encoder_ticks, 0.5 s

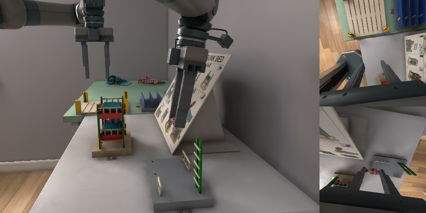R joints 90 24 -94 82 -82 91 58, 642 -112 920, -17 0 -99, 0 -100 0, 54. L joints 96 60 -89 138 97 -92 -12, 419 271 985, 0 -1 -100, 100 0 0, 60. Torso joints 688. Base. Camera 527 -668 1085, 13 96 -23, 99 -13 0
3070,2317,980,2979,1121,3083,2705,54,3143,2729,1035,3614,3147,1005,1909,60,688,0,0,2048

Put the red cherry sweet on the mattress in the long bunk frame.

3100,2265,994,3075,1131,3129,2572,52,3142,2784,1040,3620,3149,993,1860,60,688,0,0,2048
